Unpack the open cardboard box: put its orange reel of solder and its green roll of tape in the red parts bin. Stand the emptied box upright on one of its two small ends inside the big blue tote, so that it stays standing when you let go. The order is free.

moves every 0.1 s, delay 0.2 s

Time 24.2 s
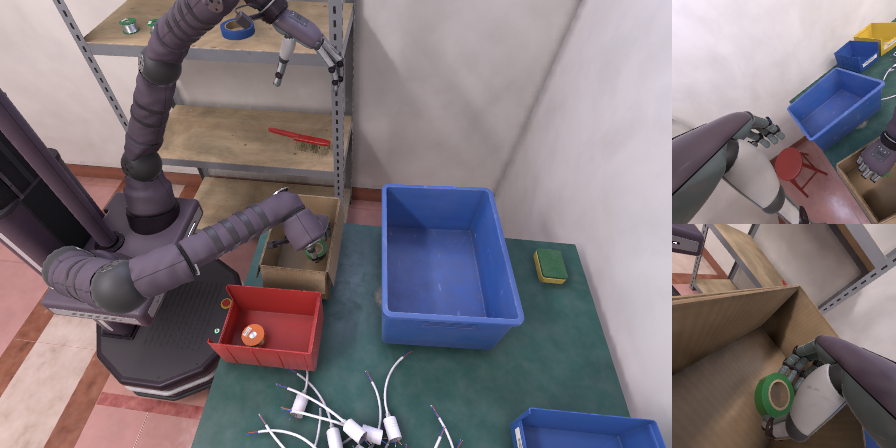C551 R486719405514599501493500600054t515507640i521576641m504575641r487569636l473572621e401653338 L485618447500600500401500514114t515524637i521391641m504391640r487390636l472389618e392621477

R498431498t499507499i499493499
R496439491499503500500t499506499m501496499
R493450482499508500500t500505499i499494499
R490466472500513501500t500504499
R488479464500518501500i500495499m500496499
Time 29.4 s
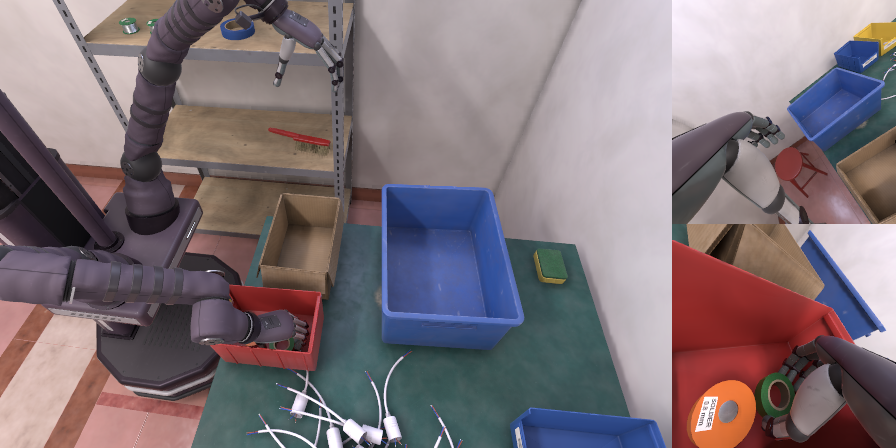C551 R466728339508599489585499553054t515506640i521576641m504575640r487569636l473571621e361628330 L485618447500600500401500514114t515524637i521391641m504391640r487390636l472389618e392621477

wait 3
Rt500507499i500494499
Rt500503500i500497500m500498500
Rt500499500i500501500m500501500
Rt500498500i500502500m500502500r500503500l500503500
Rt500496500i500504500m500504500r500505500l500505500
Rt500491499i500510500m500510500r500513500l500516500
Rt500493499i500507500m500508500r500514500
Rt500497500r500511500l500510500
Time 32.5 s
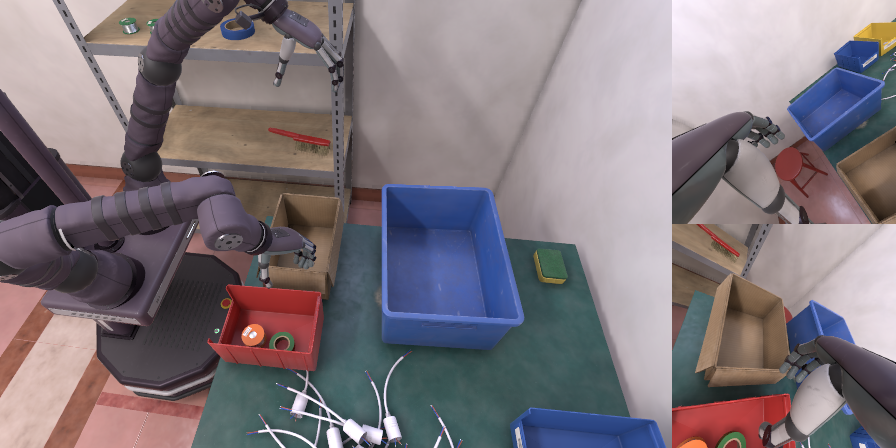C551 R471683363502598482566512574072t515498639i521586641m504585640r487586636l473589621e364624338 L485618447500600500401500514114t515524637i521391641m504391640r487390636l472389618e392621477

R500501503499496501500t500507500i500493500m500493500r500493500l500494499
R500503505498492502500t500512500i500488500m500488500r500488500l500490499
R501505509497487504500i500488500m500488500r500488500l500489500
R501506510496483505500t500508500i500488500m500489500r500489500l500488500
R501506512495481506500t500505500i500494500m500495500r500495500l500495500e528516496
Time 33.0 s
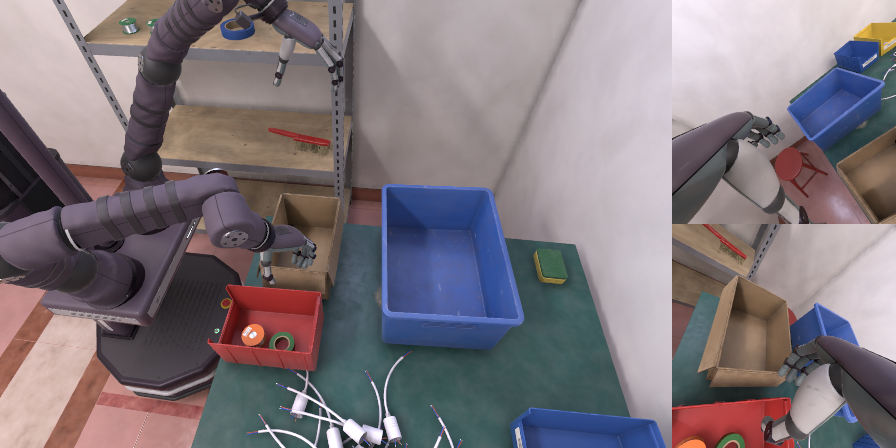C551 R472684364501598481562514577055t515507640i521577641m504576641r487577636l473581620e366625338 L485618447500600500401500514114t515524637i521391641m504391640r487390636l472389618e392621477

R502507513495480506500t500505500i500496500m500496500r500496500l500495500
R502507513494479507500t500496500i500498500
R502508513494479507500t500505499i500493498m500496499
R501508513494479507500t500499500i500499500m501500500
R501510513495479507500t500512499i500496499m500498499
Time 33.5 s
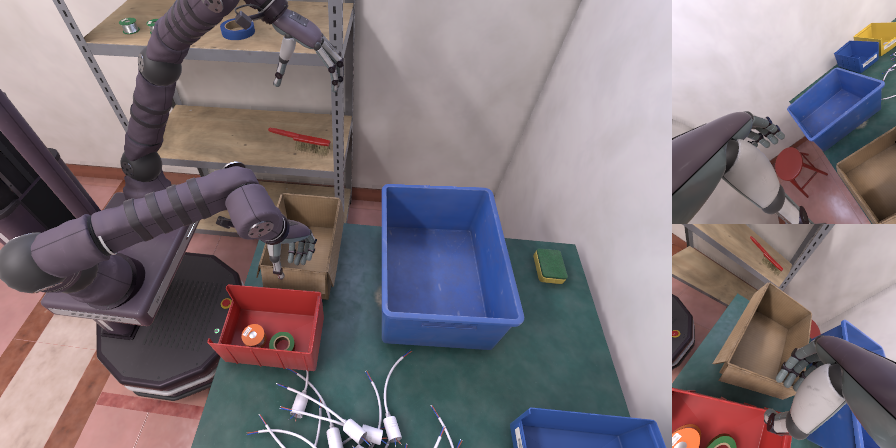C551 R473687369499596474535525590041t515512640i521567641m504568641r487568636l473571621e376631337 L485618447500600500401500514114t515524637i521391641m504391640r487390636l472389618e392621477

R501514512495481506500t500502501i500504501m500501501
R501520511496485505500t500501500m500501500
R500529507497491503500
R500537504
R499539501
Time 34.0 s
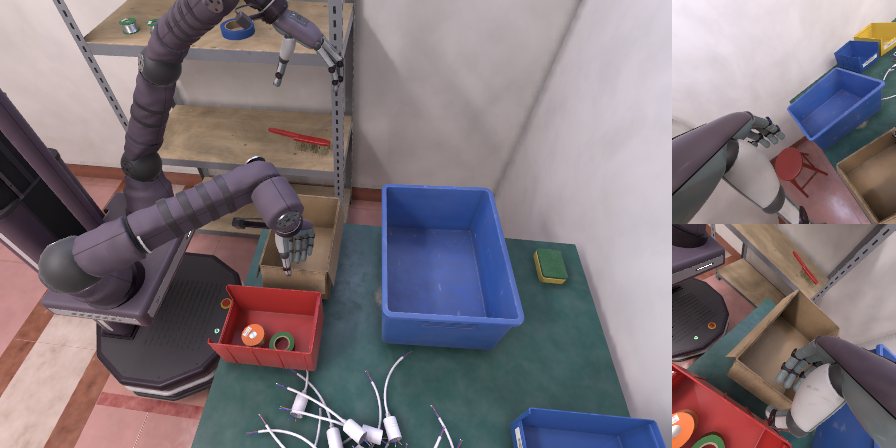C551 R473693374499594466507534594035t515518640i521567641m504567640r487568636l473571621e388637340 L485618447500600500401500514114t515524637i521391641m504391640r487390636l472389618e392621477

R499536500
R499529500
R499523500
R499514500
hold
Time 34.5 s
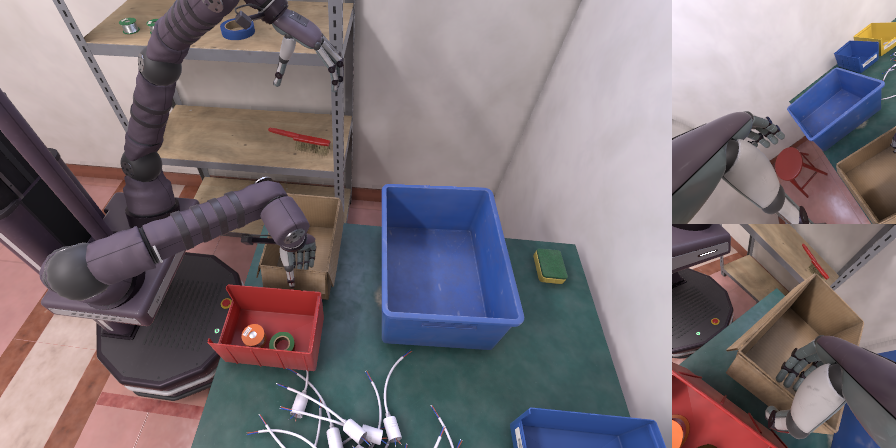C551 R473708374498594466505535594036t515517639i521568641m504567640r487568636l473571621e390640338 L485618447500600500401500514114t515524637i521391641m504391640r487390636l472389618e392621477

hold
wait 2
Rt500505500i500495500m500496500r500495500l500495500
hold
Ri500494500m500496500r500495500l500495500
Rt500504500i500494500m500496500r500495500l500495500
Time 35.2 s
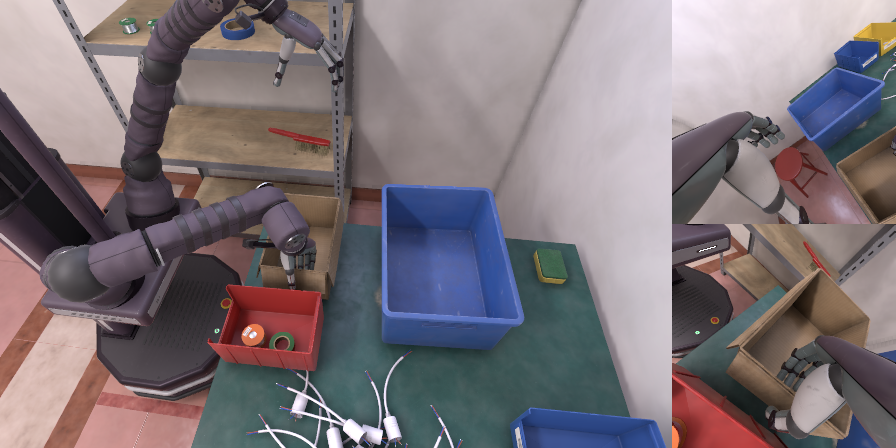C551 R473711374498594466505534594034t515518639i521567641m504567640r487567636l473569621e390641337 L485618447500600500401500514114t515524637i521391641m504391640r487390636l472389618e392621477

Ri500495500m500496500r500495500l500495500
Rt500504500i500494500m500496500r500495500l500495500
Rt500498500i500494500m500496500r500495500l500495500
Ri500499499m500496500r500495500l500495500
Ri500500499m500496500r500495500l500495500
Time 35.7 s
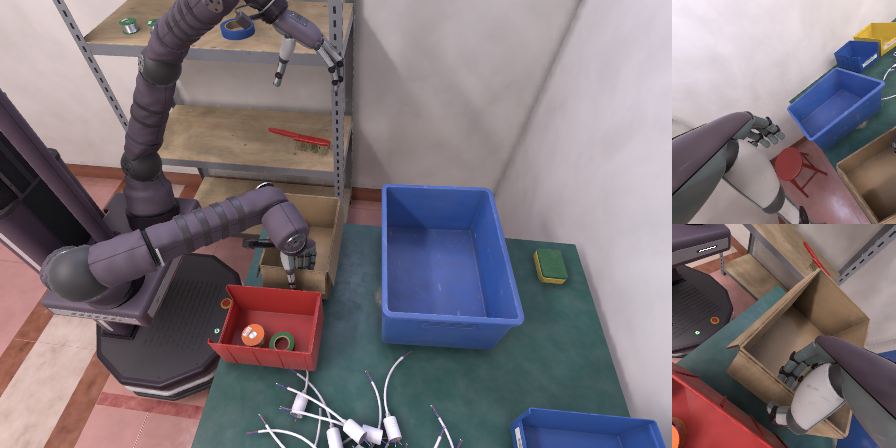C551 R473711374498594466505534594021t515523640i521557641m504560640r487558636l473561621e390641337 L485618447500600500401500514114t515524637i521391641m504391640r487390636l472389618e392621477

Rm500496500r500495500l500495500
Rm500496500r500495500l500495500
Rm500495500r500495500l500495500
Rt500508499i500497499m500499499r501500500l500501500
Rt501519496i500492497m500498498r500501500l500502500
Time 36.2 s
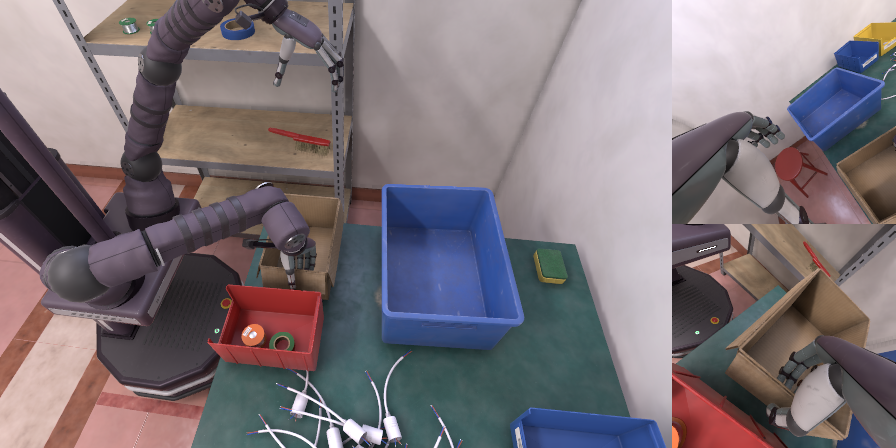C551 R473711374498594466505534594020t515520640i521557640m504554640r487551636l473553621e390641337 L485618447500600500401500514114t515524637i521391641m504391640r487390636l472389618e392621477

Rt502529492i499487495m500496497r500502500
Rt502528491i499487494m500493496r500497498
R503493501t502528491i499486494m500490496r501494497l500499500
R509481500500499500500
R515464501r501496498
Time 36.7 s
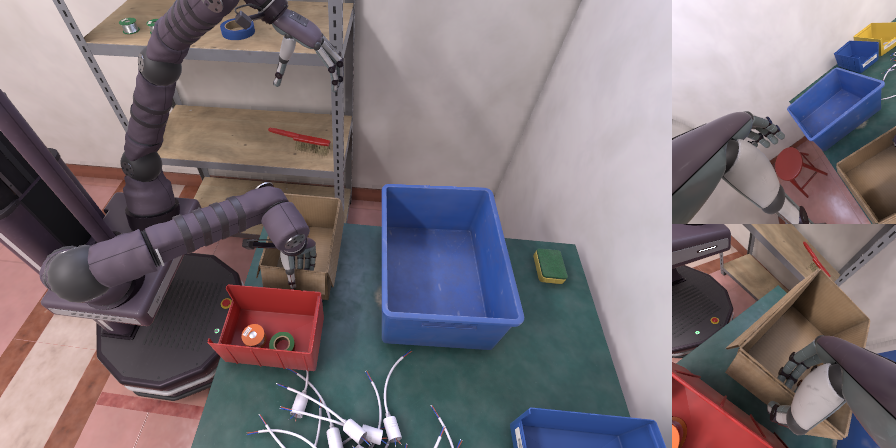C551 R473711374499594466505534594015t515524639i521554640m504554640r487551636l473553621e390641337 L485618447500600500401500514114t515524637i521391641m504391640r487390636l472389618e392621477

R517450502l500499500e515505516
R515440506
R511435508499500499500t501526492i498484493m501490495r501495498
R505437509496497497500
R500445510492493493500
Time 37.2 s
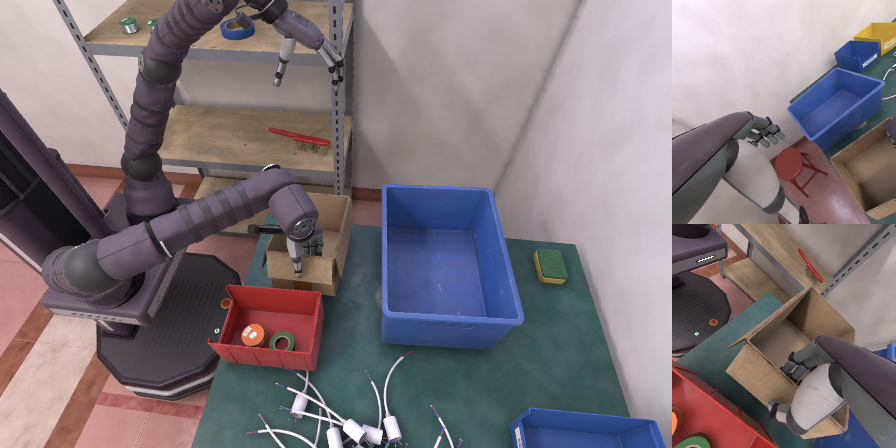C551 R479696375499594466504534594014t517526639i522556641m504554641r488551636l473551621e395642342 L485618447500600500401500514114t515524637i521391641m504391640r487390636l472389618e392621477

R496454510488489489500
R494459510485488487500
R492459510485487487500
R490456511485487487500
R489452512485486487500t499524493i498482492m500489494
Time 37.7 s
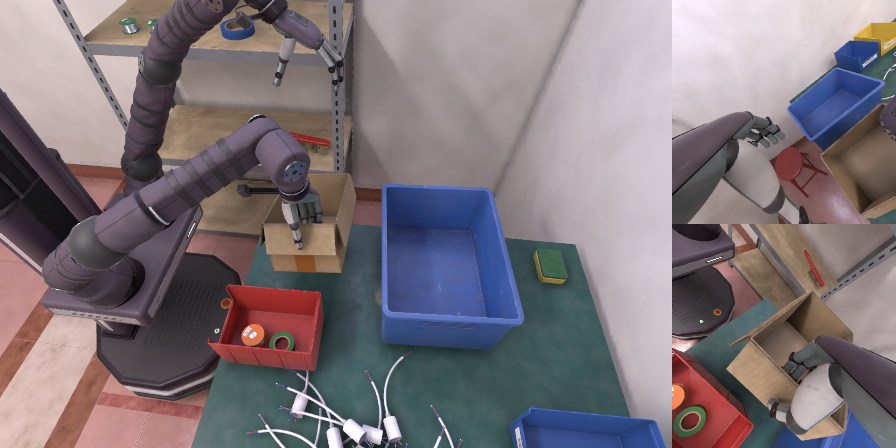C551 R481673378513589455499545589013t517527639i521556641m504554641r488551636l473551621e394637352 L485618447500600500401500514114t515524637i521391641m504391640r487390636l472389618e392621477

R487447513485487487500
R486445514485487487500e485485512
R486443514485487487500
R487445512484487487500
R489448511484487487500
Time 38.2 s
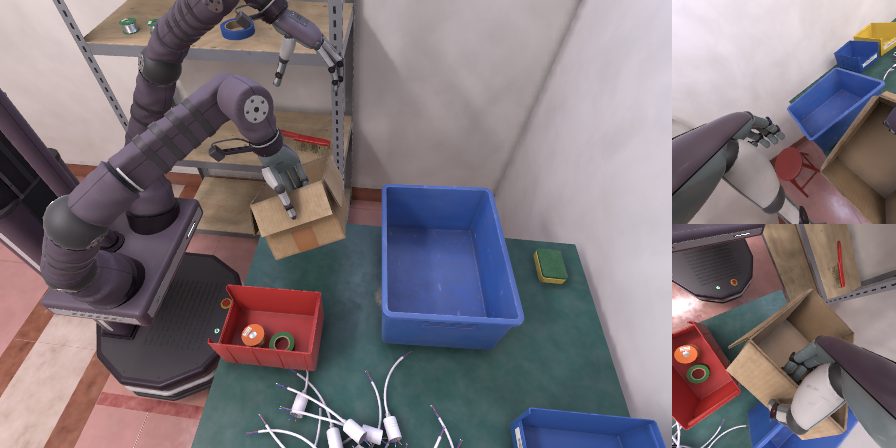C551 R478652383538572442493565576014t516526639i521556641m503553641r488551636l473551621e386628357 L485618447500600500401500514114t515524637i521391641m504391640r487390636l472389618e392621477

R492452509484487487500
R496457508485487487500
R500461506485487487500
R504465504485487487500
R507470503485487487500
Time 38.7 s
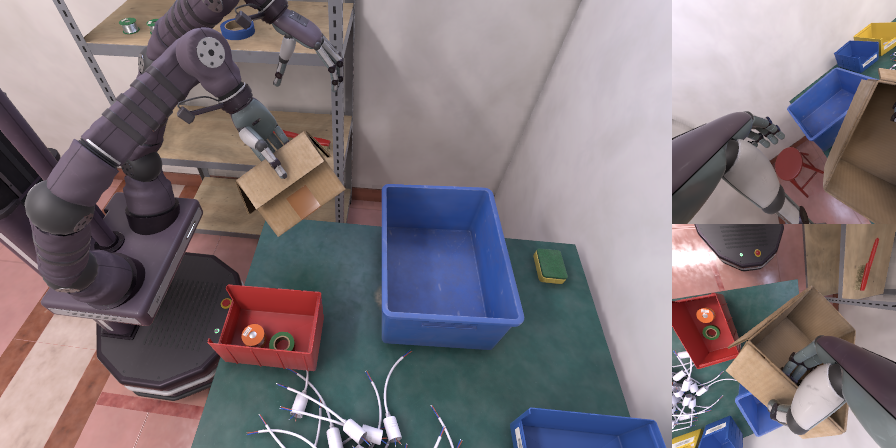C551 R476629387562548438494582557014t516526639i521555641m503553641r488551636l473551621e380623361 L485618447500600500401500514114t515524637i521391641m504391640r487390636l472389618e392621477

R510473501485487487500
R516476499485486487500
R524478496484486487500
R533482493484486486500e504504490
R541488491484487486500
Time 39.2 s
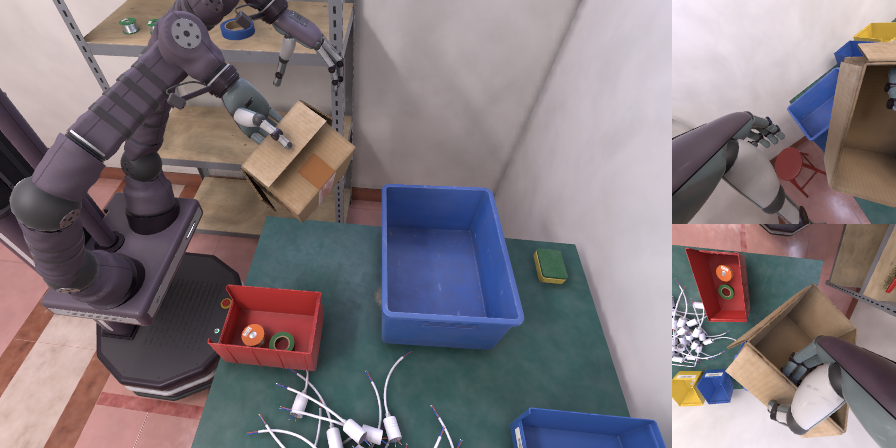C551 R480615388580521444501593537014t516525639i521555641m503553641r488550636l473551621e375621361 L485618447500600500401500514114t515524637i521391641m504391640r487390636l472389618e392621477

R548495488485487486500
R554502485485487487500
R558509482485486487500
R562515481485487487500t499526492r500496498
R562518479486487488500
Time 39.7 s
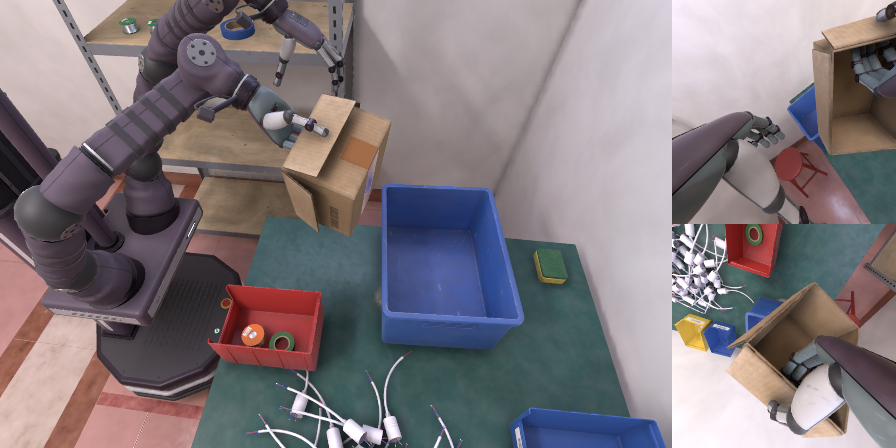C551 R499609385591493459515598516014t516525639i521555641m503553641r488550636l473551621e378624357 L485618447500600500401500514114t515524637i521391641m504391640r487390636l472389618e392621477

R561520480487488489500e528524487
R557519481488489489500e529526488
R552518482489490490500e529527491
R545515485490491491500e526526494
R538513487491492493500
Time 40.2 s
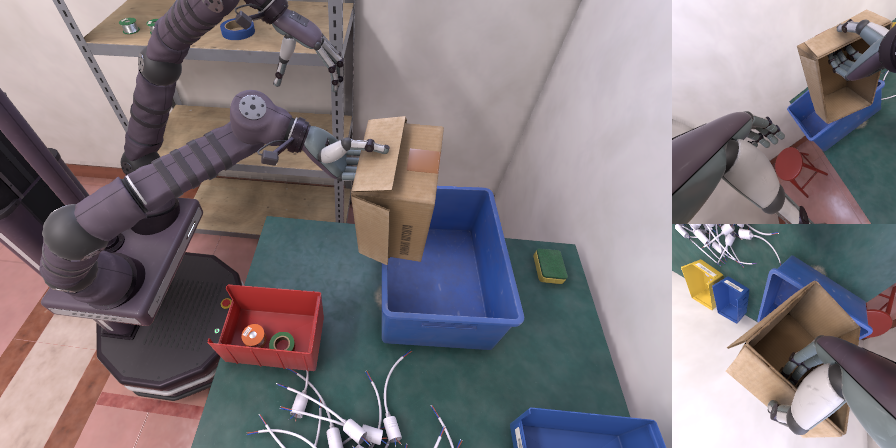C551 R526615378594471479530596500014t516525639i521555640m503553640r487550636l473551621e389632352 L485618447500600500401500514114t515524637i521391641m504391640r487390636l472389618e392621477

R528510490494494494500
R515505494
R505501497499499498500
hold
hold
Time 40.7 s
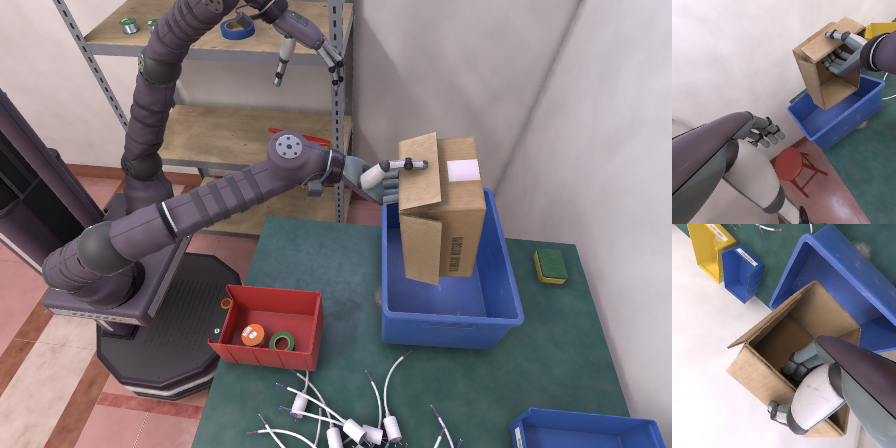C551 R542620374592460493539592493014t516525639i521555640m503553640r487550636l473551621e397641350 L485618447500600500401500514114t515524637i521391641m504391640r487390636l472389618e391621477

hold
R507511500499500500500
R514523499497499500500
R523539499496499501500
R528547498495499501500t498526493i499483492r501497499
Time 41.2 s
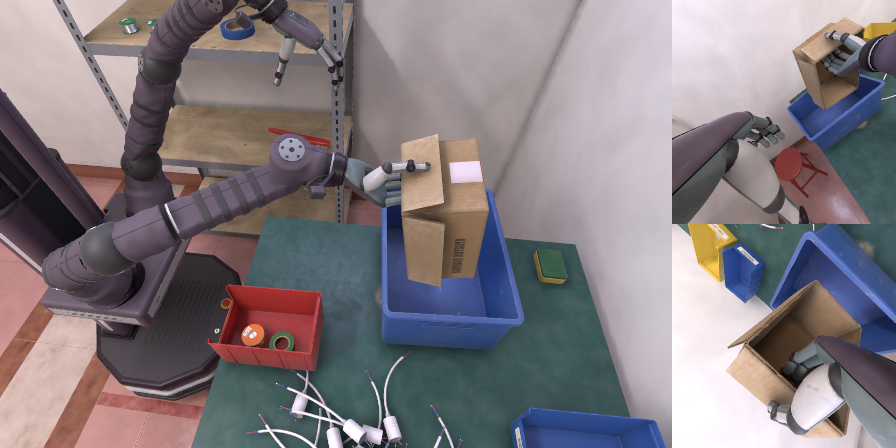C551 R543622373591460493539592492014t516525639i521555640m503553640r487550636l473551621e398641350 L485618447500600500401500514114t515524637i521391641m504391640r487390636l472389618e392621477

R529554499494499501500e525532504
R527557498494499501500e523535501
R521557498
R515554498t500528491i498485493
R508548499
